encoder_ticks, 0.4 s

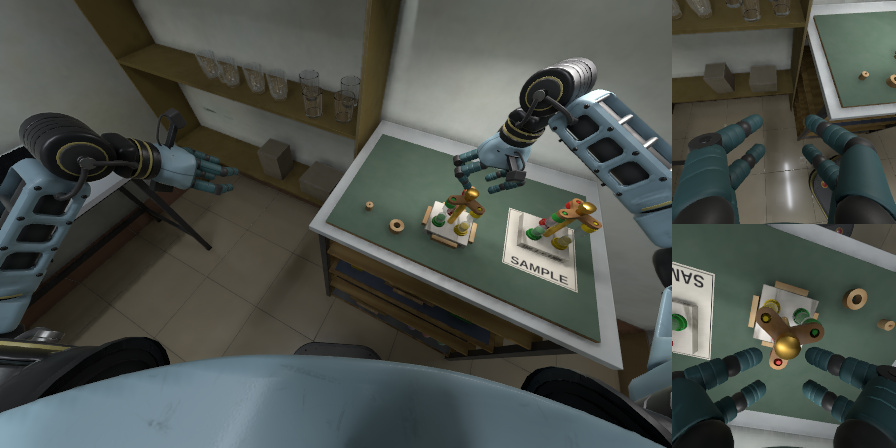R joints 68 56 -57 96 -100 104 133, 500 -297 160, 2 2 -100, 14 99 3, 36, tips 18 -26 111, 19 26 111, -19 26 110, -19 -26 110. L joints -2 60 16 133 -107 77 -87, 461 278 203, 58 -34 -75, -50 -86 0, 43, tips 19 29 131, 19 -30 131, -19 -29 131, -19 29 131. Torso joints 727. Base. Camera 123 5 553, 54 3 -84, 6 -100 0
2826,2685,1396,3140,908,3228,3564,36,18,-26,111,19,26,111,-19,26,110,-19,-26,110,2026,2735,2233,3556,828,2929,1060,43,19,29,131,19,-30,131,-19,-29,131,-19,29,131,727,0,0,2048

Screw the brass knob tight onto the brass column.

2832,2832,1449,3255,952,3224,3396,36,18,-27,111,19,27,111,-19,25,110,-19,-26,111,2026,2735,2234,3557,828,2929,1061,42,19,30,131,19,-29,131,-19,-29,131,-19,29,131,726,0,0,2048
